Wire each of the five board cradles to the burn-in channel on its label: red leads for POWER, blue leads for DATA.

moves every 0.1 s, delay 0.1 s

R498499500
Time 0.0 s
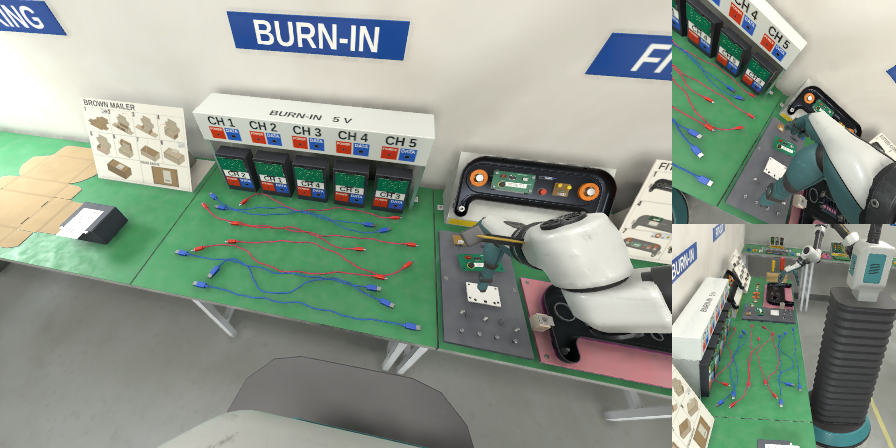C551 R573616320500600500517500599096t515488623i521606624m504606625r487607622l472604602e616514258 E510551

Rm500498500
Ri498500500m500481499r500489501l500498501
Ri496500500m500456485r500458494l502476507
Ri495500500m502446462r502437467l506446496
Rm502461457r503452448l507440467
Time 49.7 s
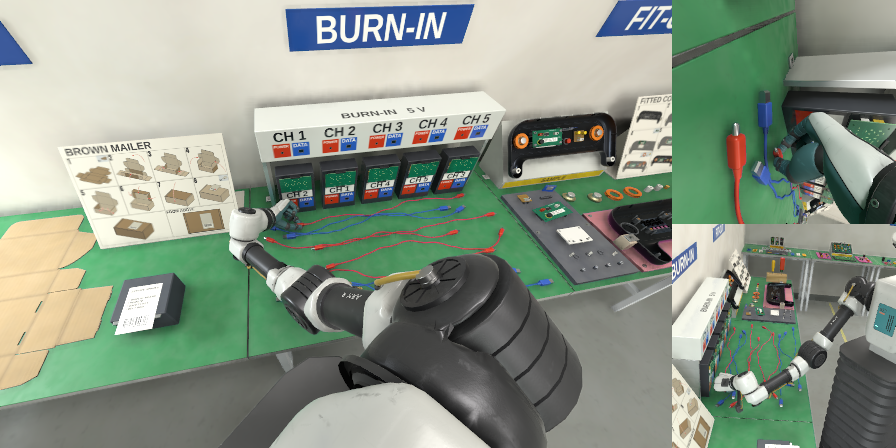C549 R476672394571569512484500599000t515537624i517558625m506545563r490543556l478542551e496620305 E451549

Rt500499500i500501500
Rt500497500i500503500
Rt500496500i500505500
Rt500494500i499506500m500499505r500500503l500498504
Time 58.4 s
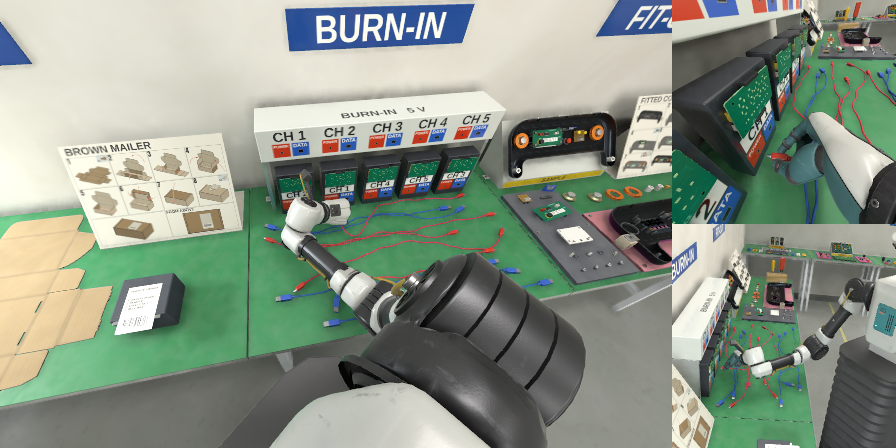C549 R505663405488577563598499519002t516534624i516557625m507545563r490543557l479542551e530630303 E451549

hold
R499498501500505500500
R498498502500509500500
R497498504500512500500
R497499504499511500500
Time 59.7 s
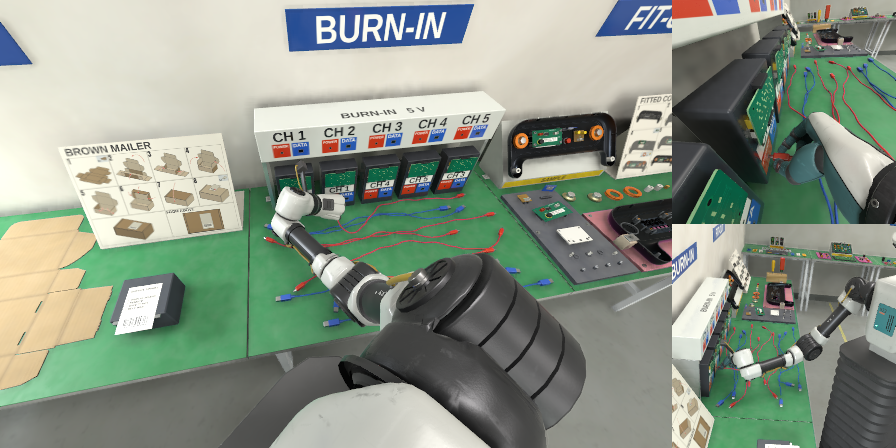C549 R504663410501577564600499499001t514535624i516557626m507545563r490543557l479542551e517624311 E451549

Rt503511497i502487495r500500499
Rt504512496i503486494
Rt504514496i503484494l500500499
R499499503500501500500t505522492i504477490
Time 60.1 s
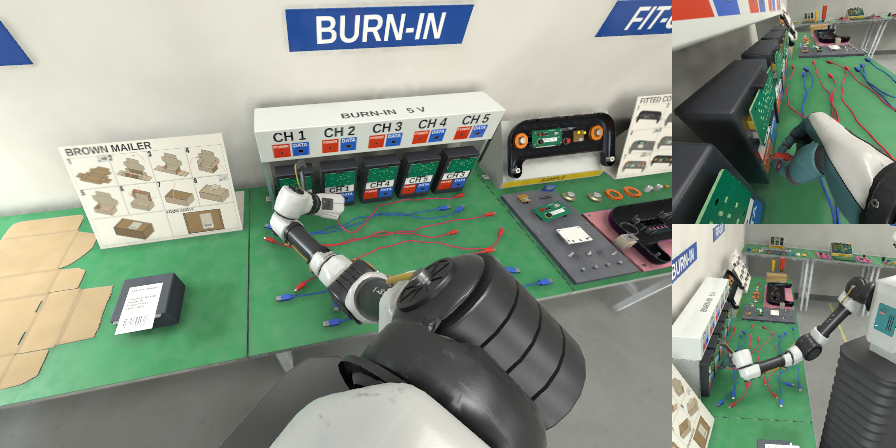C549 R504663411501577564600499499001t514535624i516557625m507545563r490543556l479542551e517624312 E451549

R498499505500503500500t505523490i504476488
R497499507500504500500t506524490i504474488
R497499508501504501500
R497500508501503501500t508522491
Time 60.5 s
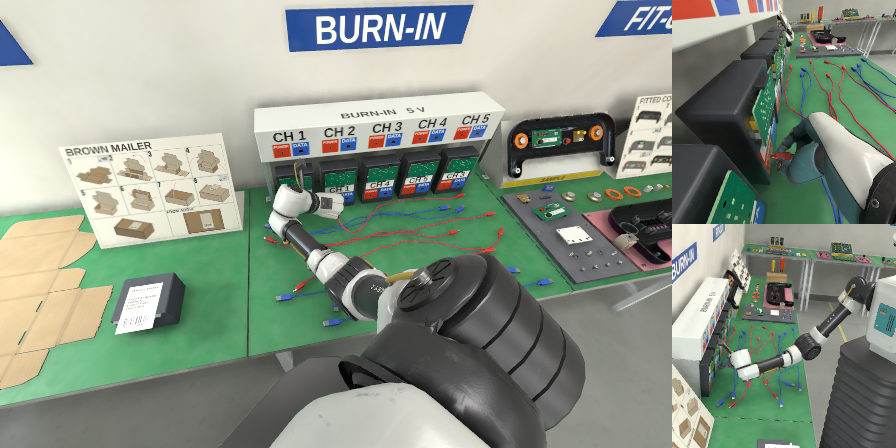C549 R504663412504577563600499494000t512537623i516557625m507545563r490543556l478542551e514622314 E451549

R497500508t510521492i505473487
R497500508i505472486
Rt507521491i505473487
hold
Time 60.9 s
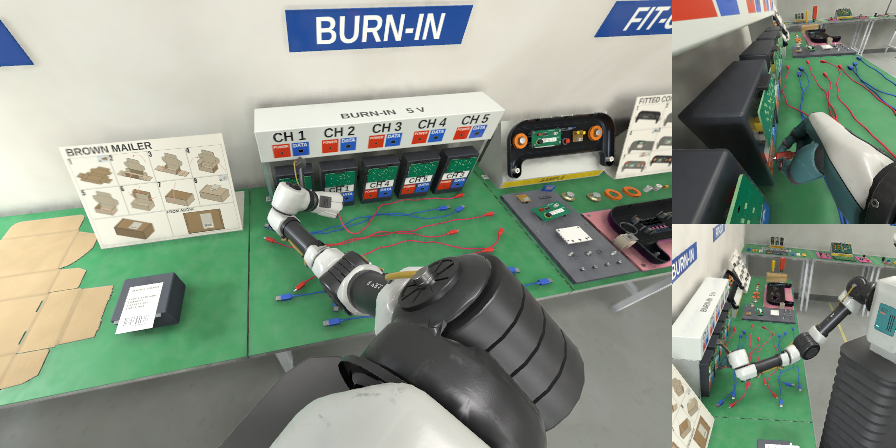C549 R504663413505577563600500492000t510539622i516558626m507545563r490543556l478542551e513621316 E451549

hold
hold
hold
R497499503500496500500
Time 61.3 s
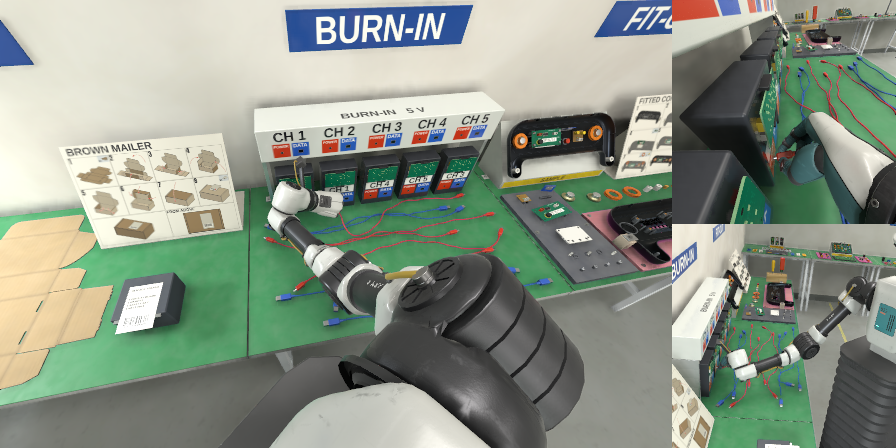C549 R504663413505577563600500492000t508540621i516559626m507545563r490543556l478542551e513621316 E451549

R497499500501494500500t507515495i504479492
R498499498501492500500t502505499i501492498
R499498497501492501500t499499500i498501500
R499498498500494501500t498496500i496503499
